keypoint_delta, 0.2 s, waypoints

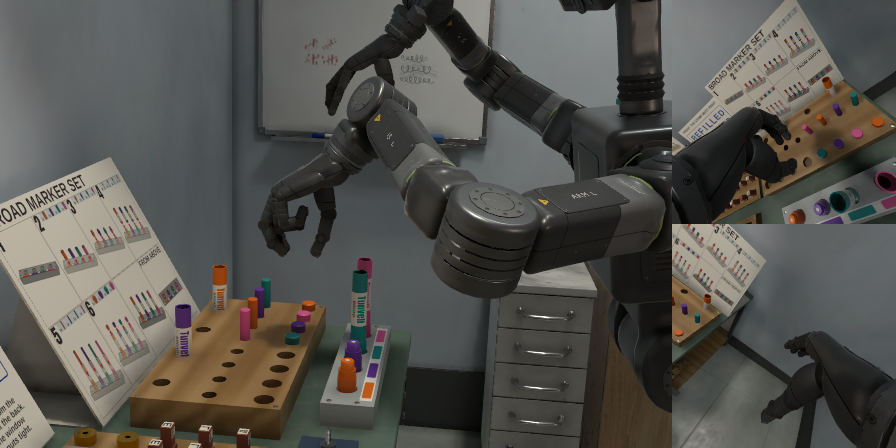R 56 188 1593, 0 100 0, -100 0 8, 96, tips 15 -12 123, 21 106 124, 4 106 125, -13 107 122, -28 104 102. L -42 330 1177, -2 100 -1, 99 2 -13, 30, tips 15 -25 124, 24 -69 125, 6 -70 125, -10 -40 65, -22 -39 58. Base. Camera 481, 1 24 97, 100 -3 0

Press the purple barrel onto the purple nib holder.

R501500500499501500499500500 L442504488505500498496500500t500500500i500500500m500499500r500500500l500500501 B500500500
